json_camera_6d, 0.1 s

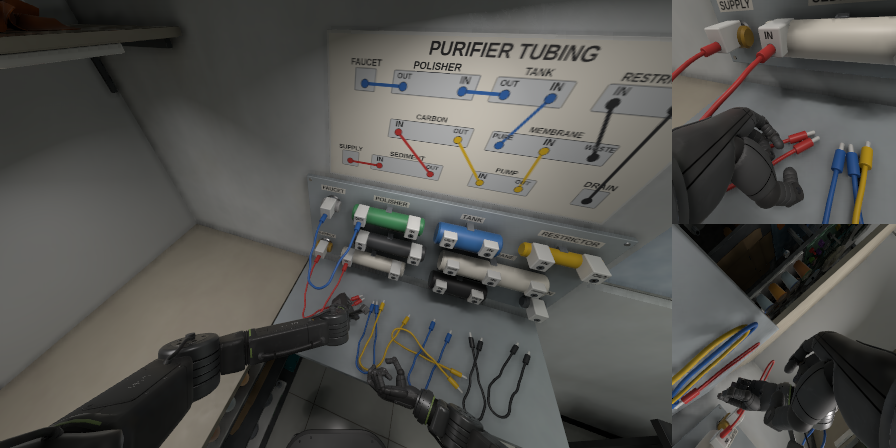R 113 356 585, -30 -61 73, -92 38 -6, 15, tips 14 20 91, 14 58 91, 6 37 62, -8 34 55, -18 32 50. L 58 277 732, 52 51 68, 40 56 -73, 15, tips 14 -20 91, 14 -59 92, 5 -37 62, -8 -34 55, -18 -33 50. Base. Head 0 44. Camera 746, 0 -72 -69
{"right": {"position": [0.113, 0.356, 0.585], "rotation": [0.243, 0.692, 0.680, -0.924, 0.379, -0.056], "gripper": 0.015, "thumb": [0.014, 0.020, 0.091], "index": [0.014, 0.058, 0.091], "middle": [0.006, 0.037, 0.062], "ring": [-0.008, 0.034, 0.055], "little": [-0.018, 0.032, 0.050]}, "left": {"position": [0.058, 0.277, 0.732], "rotation": [0.755, -0.651, -0.085, 0.400, 0.558, -0.727], "gripper": 0.015, "thumb": [0.014, -0.020, 0.091], "index": [0.014, -0.059, 0.092], "middle": [0.005, -0.037, 0.062], "ring": [-0.008, -0.034, 0.055], "little": [-0.018, -0.033, 0.050]}, "base": [0.000, 0.000, 0.000], "head": [-0.001, 0.759]}

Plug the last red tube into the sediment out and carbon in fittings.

{"right": {"position": [0.113, 0.356, 0.584], "rotation": [0.243, 0.692, 0.680, -0.924, 0.379, -0.056], "gripper": 0.015, "thumb": [0.014, 0.020, 0.091], "index": [0.014, 0.058, 0.091], "middle": [0.005, 0.037, 0.062], "ring": [-0.009, 0.034, 0.055], "little": [-0.018, 0.032, 0.050]}, "left": {"position": [0.043, 0.269, 0.755], "rotation": [0.814, -0.574, -0.086, 0.379, 0.638, -0.671], "gripper": 0.015, "thumb": [0.014, -0.020, 0.091], "index": [0.014, -0.059, 0.092], "middle": [0.005, -0.037, 0.063], "ring": [-0.008, -0.033, 0.055], "little": [-0.018, -0.033, 0.049]}, "base": [0.000, 0.000, 0.000], "head": [-0.003, 0.760]}
